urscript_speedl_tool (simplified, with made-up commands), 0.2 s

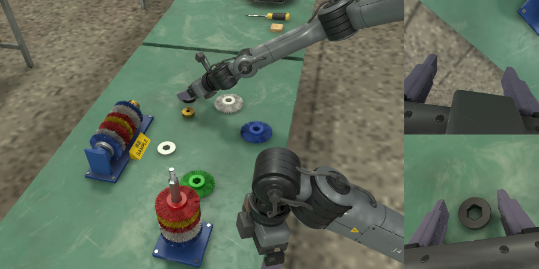R -98 811 1120, -61 60 51, 64 0 77, 69. L 61 661 391, -12 99 -3, -23 0 97, 94. Base. Camera 850, -4 67 74, 100 6 0

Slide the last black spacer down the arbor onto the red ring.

right: speedl(in_tool([-0.044, -0.002, 0.043, 0.00, 0.03, 0.00]), a=5)
right: rq_move(143)
left: speedl(in_tool([0.000, 0.000, 0.000, 0.00, 0.00, 0.00]), a=5)
left: rq_move(0)
set_base([0.000, 0.000, 0.00])
